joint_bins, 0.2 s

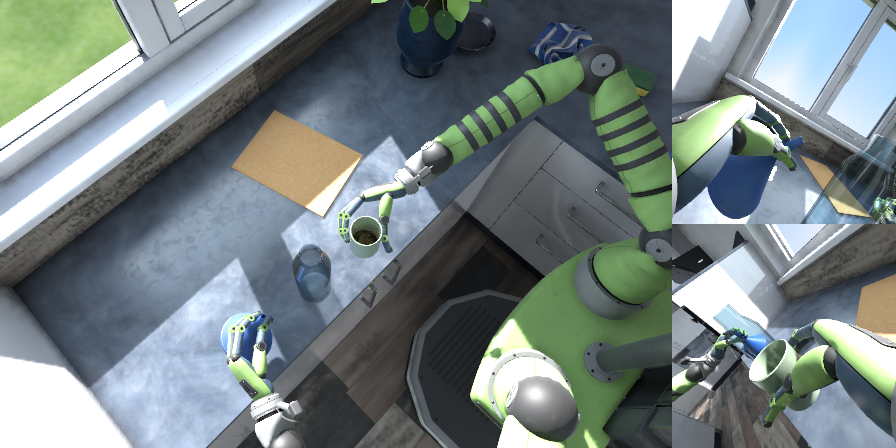R joints 14 60 47 106 68 13 -65, 535 203 117, -48 81 -34, 86 51 0, 81, tips 14 -9 144, 23 86 144, 6 89 144. L joints -71 -63 -93 114 42 19 -68, 561 494 151, 56 -78 -28, -81 -45 -37, 9, tips 15 -30 147, 23 -55 144, 6 -54 144. Torso joints 468. Camera 331 520 1138, 26 -27 -93, -71 -71 1

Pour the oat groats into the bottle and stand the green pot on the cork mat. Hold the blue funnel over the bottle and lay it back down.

139 130 151 133 140 104 118 144 128 128 128 128 128 128 128 128 128 130 130 138 130 119 124 116 0 128 128 128 128 128 128 128 128 128 128
